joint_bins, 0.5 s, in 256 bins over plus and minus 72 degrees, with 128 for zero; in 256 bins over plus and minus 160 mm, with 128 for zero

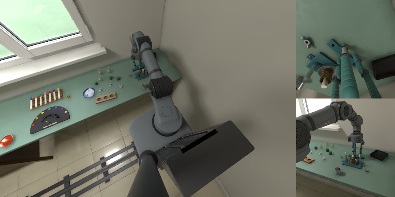R joints 14 -7 75 48 -19 68 -116, 707 -102 15, -1 0 -100, 100 0 -1, 51. Torso joints 768. Base. Camera -5 141 800, 39 -19 -90, -44 -90 0

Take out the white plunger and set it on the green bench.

130 125 112 144 128 128 128 74 128 128 128 128
